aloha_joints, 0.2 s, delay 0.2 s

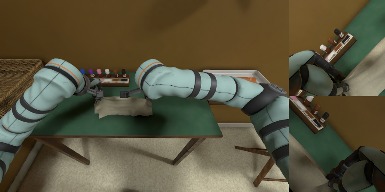R joints 89 36 -59 113 93 -128 131, 515 -11 115, 0 -1 -100, 100 0 0, 0, tips 10 34 104, 18 39 104, 4 45 104. L joints 56 47 -22 127 93 -138 107, 516 181 116, 0 0 -100, -100 0 0, 0, tips 15 -30 104, 18 -41 105, 3 -37 105. Torso joints 146. Base. Head 0 34. Camera 216 1 470, 65 0 -76, 0 -100 0
[0.984, 0.819, -0.381, 2.212, 1.625, -2.409, 1.866, 0.00, 0.015, -0.030, 0.104, 0.018, -0.041, 0.105, 0.003, -0.037, 0.105, 1.547, 0.632, -1.025, 1.979, 1.617, -2.239, 2.279, 0.00, 0.010, 0.034, 0.104, 0.018, 0.039, 0.104, 0.004, 0.045, 0.104, 0.146, 0.000, 0.000, 0.000, 0.002, 0.599]

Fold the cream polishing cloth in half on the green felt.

[0.944, 0.716, -0.350, 2.080, 1.419, -2.296, 1.648, 0.00, 0.015, -0.047, 0.097, 0.016, -0.028, 0.099, 0.004, -0.033, 0.102, 1.461, 0.587, -0.984, 1.856, 1.446, -2.138, 2.093, 0.00, 0.015, 0.052, 0.096, 0.015, 0.025, 0.098, 0.004, 0.040, 0.102, 0.146, 0.000, 0.000, 0.000, 0.002, 0.599]
